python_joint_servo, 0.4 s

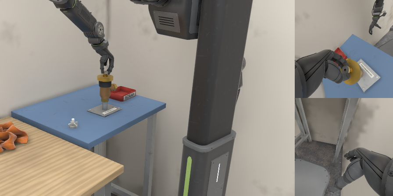R joints -19 10 -4 29 -31 29 59, 106 -243 635, -7 36 -93, 98 -15 -13, 81, tips 13 -10 103, 18 89 104, 3 90 105, -11 90 102, -24 88 86. L joints 91 33 -127 103 90 -29 -16, 433 80 1013, -2 19 -98, -13 97 19, 17, tips 11 -25 104, 21 -53 106, 5 -55 105, -8 -34 48, -18 -34 43. Torso joints 932. Base. Camera -701 929 1402, 67 -66 -34, -69 -72 6
right.servo_j([-0.335, 0.178, -0.067, 0.513, -0.543, 0.508, 1.023])
right.gripper.move(0.081)
right.move_thumb(0.013, -0.010, 0.103)
right.move_index(0.018, 0.089, 0.104)
right.move_middle(0.003, 0.090, 0.105)
right.move_ring(-0.011, 0.090, 0.102)
right.move_little(-0.024, 0.088, 0.086)
left.servo_j([1.585, 0.580, -2.217, 1.801, 1.563, -0.506, -0.280])
left.gripper.move(0.017)
left.move_thumb(0.011, -0.025, 0.104)
left.move_index(0.021, -0.053, 0.106)
left.move_middle(0.005, -0.055, 0.105)
left.move_ring(-0.008, -0.034, 0.048)
left.move_little(-0.018, -0.034, 0.043)
torso.move(0.932)
base.move(0.000, 0.000, 0.000)

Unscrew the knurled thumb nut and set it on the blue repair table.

right.servo_j([-0.337, 0.178, -0.068, 0.516, -0.543, 0.507, 1.024])
left.servo_j([1.294, 0.680, -1.890, 2.000, 0.671, -1.024, 1.234])
left.gripper.move(0.002)
left.move_thumb(0.016, -0.040, 0.100)
left.move_index(0.019, -0.042, 0.103)
left.move_middle(0.005, -0.048, 0.102)
left.move_little(-0.018, -0.035, 0.042)
